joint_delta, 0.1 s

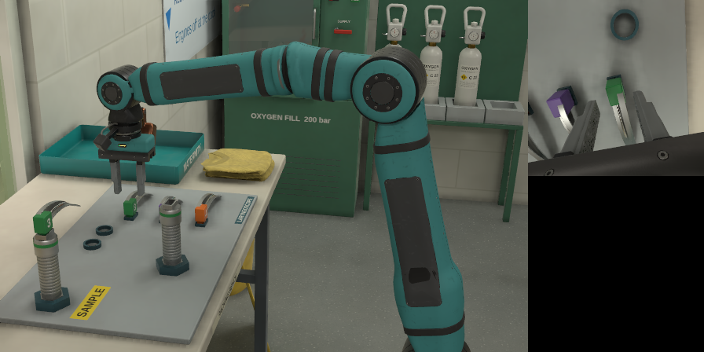R joints 6 9 93 0 79 80, 740 -65 81, 0 0 -100, 100 8 0, 42. Camera 95 1266 701, 23 -90 -38, -97 -25 1

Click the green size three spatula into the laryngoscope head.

R500505525500471500500
